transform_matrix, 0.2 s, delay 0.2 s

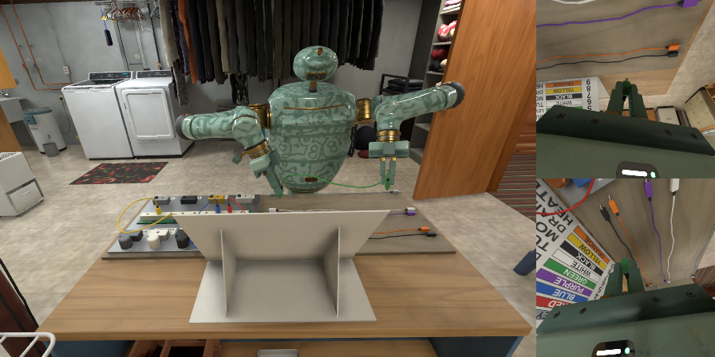R 529 -203 177, 14 40 -91, -96 29 -2, 12. L 528 140 177, 45 -10 -89, 42 90 11, 12. Base. Camera 1194 -289 537, -90 7 -43, 10 99 -3
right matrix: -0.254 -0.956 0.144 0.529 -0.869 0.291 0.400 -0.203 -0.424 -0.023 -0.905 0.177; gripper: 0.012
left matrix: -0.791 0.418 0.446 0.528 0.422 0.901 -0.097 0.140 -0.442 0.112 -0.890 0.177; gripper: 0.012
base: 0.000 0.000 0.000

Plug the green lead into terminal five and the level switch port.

right matrix: -0.252 -0.950 0.185 0.532 -0.776 0.313 0.547 -0.199 -0.578 -0.006 -0.816 0.188; gripper: 0.000
left matrix: -0.781 0.314 0.541 0.525 0.259 0.949 -0.177 0.126 -0.569 0.001 -0.822 0.189; gripper: 0.000
